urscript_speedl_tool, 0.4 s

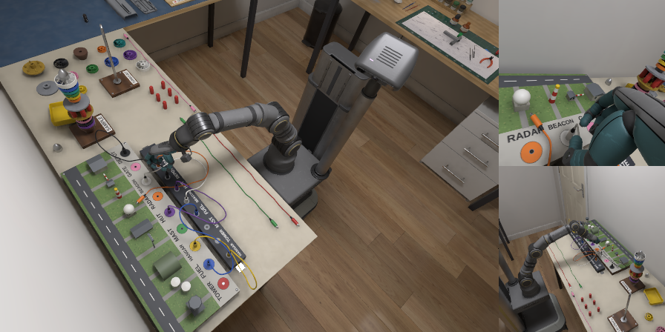R -172 856 509, -10 94 -33, -97 -3 22, 8, tips 15 25 90, 15 54 92, 6 37 63. Base. Camera 987, 11 84 53, 99 -13 0

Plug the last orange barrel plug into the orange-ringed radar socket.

speedl(in_tool([0.023, 0.041, 0.095, -0.20, 0.47, 0.45]), a=5)
rq_move(231)
set_thumb([0.000, 0.000, 0.000])
set_index([0.000, 0.000, 0.000])
set_middle([0.000, 0.000, 0.000])
set_base([0.000, 0.000, 0.000])
